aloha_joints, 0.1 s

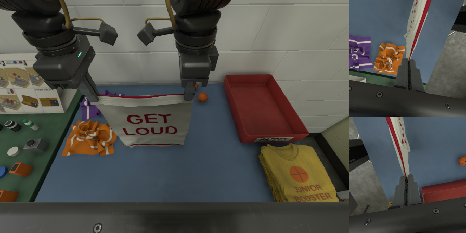R joints 134 8 -94 116 -70 39 112, 371 -34 1177, 0 0 -100, 100 3 0, 3. L joints 141 32 -104 132 -70 41 -77, 366 197 1177, 0 0 -100, -100 -2 0, 2. Torso joints 743. Base. Head 0 54. Camera 123 0 1429, 58 0 -81, 0 -100 0
[2.455, 0.564, -1.809, 2.310, -1.228, 0.708, -1.336, 0.02, 2.330, 0.140, -1.645, 2.033, -1.223, 0.679, 1.961, 0.03, 0.743, 0.000, 0.000, 0.000, -0.001, 0.949]

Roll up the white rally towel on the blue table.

[2.455, 0.564, -1.809, 2.310, -1.229, 0.708, -1.335, 0.01, 2.331, 0.140, -1.645, 2.033, -1.223, 0.679, 1.961, 0.05, 0.743, 0.000, 0.000, 0.000, -0.002, 0.949]
